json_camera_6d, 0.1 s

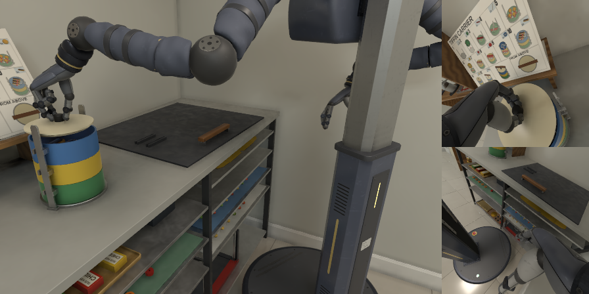R 456 -89 1186, 15 99 3, -97 14 19, 96, tips 15 -12 123, 21 106 124, 4 106 125, -13 107 122, -28 104 102. L -408 -81 791, -1 92 39, 100 2 0, 15, tips 15 -30 124, 24 -59 125, 7 -61 125, -11 -43 56, -22 -42 51. Base. Camera 1253, 0 -92 -39
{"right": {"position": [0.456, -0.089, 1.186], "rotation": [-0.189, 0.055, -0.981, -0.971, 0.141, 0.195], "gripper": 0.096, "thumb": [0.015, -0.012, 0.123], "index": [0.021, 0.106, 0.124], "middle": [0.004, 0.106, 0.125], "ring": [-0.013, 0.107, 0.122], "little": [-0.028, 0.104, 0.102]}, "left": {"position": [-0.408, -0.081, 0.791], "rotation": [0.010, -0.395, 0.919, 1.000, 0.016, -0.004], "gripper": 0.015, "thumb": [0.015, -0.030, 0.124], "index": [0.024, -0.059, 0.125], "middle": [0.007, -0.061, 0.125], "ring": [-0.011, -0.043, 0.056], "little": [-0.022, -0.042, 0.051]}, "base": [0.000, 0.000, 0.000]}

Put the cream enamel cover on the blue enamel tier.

{"right": {"position": [0.456, -0.089, 1.186], "rotation": [-0.188, 0.055, -0.981, -0.971, 0.141, 0.194], "gripper": 0.096, "thumb": [0.015, -0.012, 0.123], "index": [0.021, 0.106, 0.124], "middle": [0.004, 0.106, 0.125], "ring": [-0.013, 0.107, 0.122], "little": [-0.028, 0.104, 0.102]}, "left": {"position": [-0.408, -0.079, 0.792], "rotation": [0.009, -0.395, 0.919, 1.000, 0.017, -0.003], "gripper": 0.000, "thumb": [0.017, -0.052, 0.117], "index": [0.022, -0.049, 0.122], "middle": [0.006, -0.050, 0.120], "ring": [-0.011, -0.043, 0.056], "little": [-0.021, -0.041, 0.052]}, "base": [0.000, 0.000, 0.000]}
